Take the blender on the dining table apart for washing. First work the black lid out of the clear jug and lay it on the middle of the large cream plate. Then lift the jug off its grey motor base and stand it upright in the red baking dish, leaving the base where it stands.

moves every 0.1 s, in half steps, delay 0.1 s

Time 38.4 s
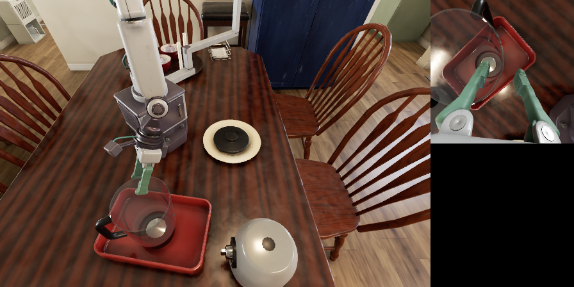C548 R450620323468587463456521587050

R506454506500500500500
R509444508
R514436517
R523430525
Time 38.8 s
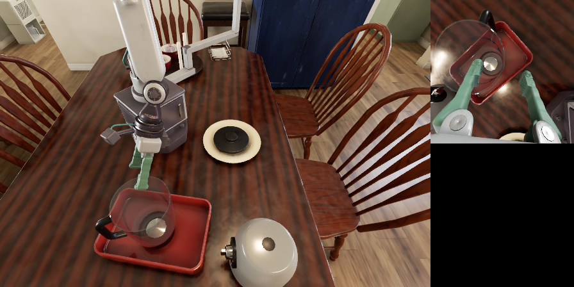C548 R451611324469587462456522587069

R530428535
R534430542
R529444537
R519462524
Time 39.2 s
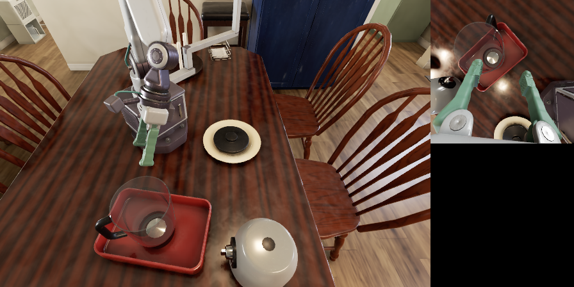C548 R457595332469587462456522587069

R509482511
hold
hold
hold
